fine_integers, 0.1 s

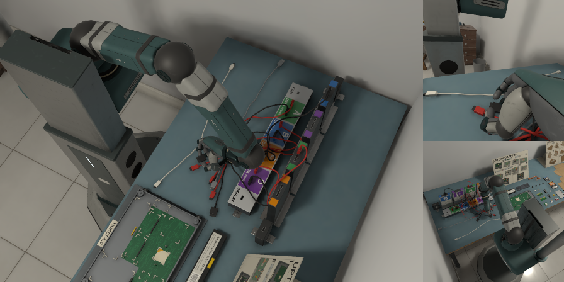R -21 -358 40, -40 37 -84, 68 73 0, 11, tips 17 28 107, 17 66 108, 6 43 74. Base. Camera -522 -759 1431, 37 26 -89, 44 -89 -7
-2053,-35837,3957,-9502,-24134,-2792,1115,1745,2837,10650,1734,6567,10803,615,4336,7420,0,0,0

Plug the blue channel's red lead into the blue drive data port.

-2235,-35620,3238,-9539,-24222,-2761,1112,1744,2816,10659,1700,6573,10803,605,4349,7394,-13,0,-2
